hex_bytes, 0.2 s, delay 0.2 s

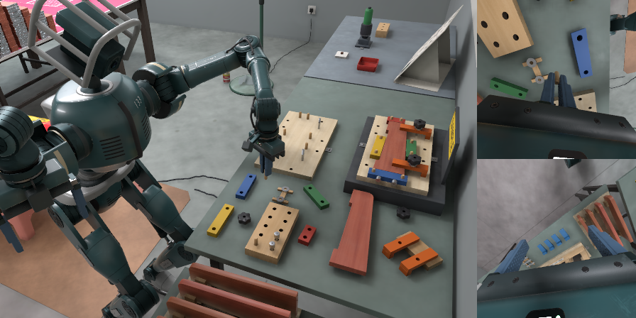R -361 518 497, 1 100 0, 75 -1 66, 110. L 60 736 920, 0 100 -1, -59 1 81, 9. Base. Camera 1605, -2 60 80, 100 3 0

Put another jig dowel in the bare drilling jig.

8008008008008008000006B196D850800800800FFF800800800
